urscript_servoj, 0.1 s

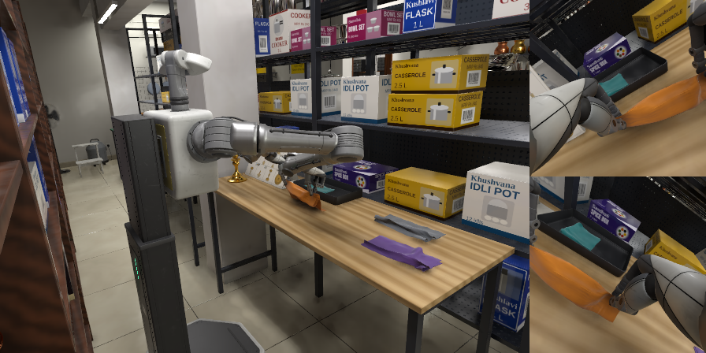R joints 74 47 -95 122 30 -71 109, 599 -59 94, 0 10 -99, 100 0 0, 0, tips 17 41 134, 18 57 136, 7 49 68, -11 46 60. L joints 56 55 -76 126 28 -74 93, 594 132 99, 0 -11 -99, -100 1 0, 0, tips 17 -42 135, 18 -57 136, 7 -48 68, -11 -47 60. Torso joints 729. Base. Camera -339 -1153 597, 51 81 -28, 84 -54 -6
servoj([1.2911, 0.8222, -1.6579, 2.1227, 0.5322, -1.2379, 1.9059]) # right
rq_move(255) # right
set_thumb([0.017, 0.041, 0.134]) # right
set_index([0.018, 0.057, 0.136]) # right
set_middle([0.007, 0.049, 0.068]) # right
set_ring([-0.011, 0.046, 0.060]) # right
servoj([0.9767, 0.9581, -1.3225, 2.1950, 0.4918, -1.2897, 1.6153]) # left
rq_move(255) # left
set_thumb([0.017, -0.042, 0.135]) # left
set_index([0.018, -0.057, 0.136]) # left
set_middle([0.007, -0.048, 0.068]) # left
set_ring([-0.011, -0.047, 0.060]) # left
set_torso([0.729])
set_base([0.000, 0.000, 0.0000])

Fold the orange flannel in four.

servoj([1.3104, 0.8337, -1.6422, 2.1365, 0.5645, -1.2460, 1.8942]) # right
set_thumb([0.019, 0.060, 0.127]) # right
set_index([0.022, 0.037, 0.127]) # right
set_middle([0.007, 0.048, 0.068]) # right
servoj([0.9974, 0.9657, -1.3072, 2.1964, 0.5253, -1.2947, 1.6027]) # left
rq_move(254) # left
set_thumb([0.020, -0.064, 0.126]) # left
set_index([0.022, -0.036, 0.127]) # left
